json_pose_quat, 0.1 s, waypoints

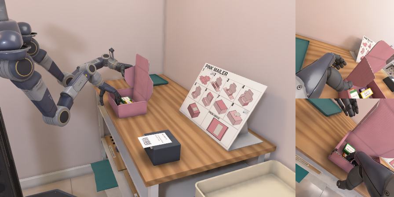R 472 106 881, -4 0 -100, 100 7 -4, 71, tips 15 8 124, 21 90 125, 4 98 127, -13 86 122, -27 88 109. L 642 219 994, 0 -92 -39, -100 0 0, 54, tips 15 -10 124, 21 -80 125, 4 -78 125, -12 -79 122, -28 -81 109. Base. Camera 241 -1146 1419, 33 87 -38, 94 -35 0
{"right": {"position": [0.472, 0.106, 0.881], "rotation": [0.014, -0.683, -0.730, 0.015], "gripper": 0.071, "thumb": [0.015, 0.008, 0.124], "index": [0.021, 0.090, 0.125], "middle": [0.004, 0.098, 0.127], "ring": [-0.013, 0.086, 0.122], "little": [-0.027, 0.088, 0.109]}, "left": {"position": [0.642, 0.219, 0.994], "rotation": [0.393, 0.587, -0.590, 0.391], "gripper": 0.054, "thumb": [0.015, -0.010, 0.124], "index": [0.021, -0.080, 0.125], "middle": [0.004, -0.078, 0.125], "ring": [-0.012, -0.079, 0.122], "little": [-0.028, -0.081, 0.109]}, "base": [0.000, 0.000, 0.000]}

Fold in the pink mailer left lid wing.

{"right": {"position": [0.466, 0.106, 0.925], "rotation": [0.016, -0.679, -0.733, 0.017], "gripper": 0.067, "thumb": [0.015, 0.009, 0.124], "index": [0.021, 0.086, 0.125], "middle": [0.004, 0.089, 0.126], "little": [-0.028, 0.088, 0.109]}, "left": {"position": [0.609, 0.219, 0.996], "rotation": [0.372, 0.602, -0.605, 0.366], "gripper": 0.051, "thumb": [0.015, -0.014, 0.125], "middle": [0.004, -0.080, 0.125], "ring": [-0.012, -0.080, 0.121], "little": [-0.028, -0.082, 0.109]}}
